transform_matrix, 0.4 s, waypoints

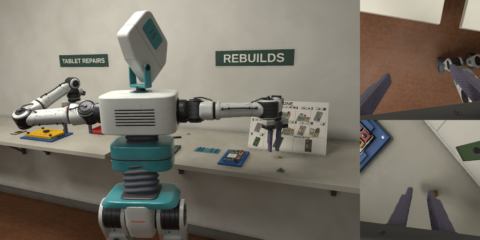R 340 -636 52, 0 2 -100, 36 -93 -2, 32. L 269 409 179, 0 0 -100, 0 -100 0, 128. Base. Camera -1264 -326 616, 96 11 -24, 11 -99 -4
right matrix: 0.934 0.357 -0.001 0.340 0.356 -0.934 0.017 -0.636 0.005 -0.016 -1.000 0.052; gripper: 0.032
left matrix: 1.000 0.000 0.001 0.269 0.000 -1.000 -0.001 0.409 0.001 0.001 -1.000 0.179; gripper: 0.128
base: 0.000 0.000 0.000

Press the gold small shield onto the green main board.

right matrix: 0.878 0.478 0.002 0.345 0.478 -0.878 -0.004 -0.673 0.000 0.005 -1.000 0.038
left matrix: 1.000 0.000 0.000 0.269 0.000 -1.000 0.000 0.410 0.000 0.000 -1.000 0.179
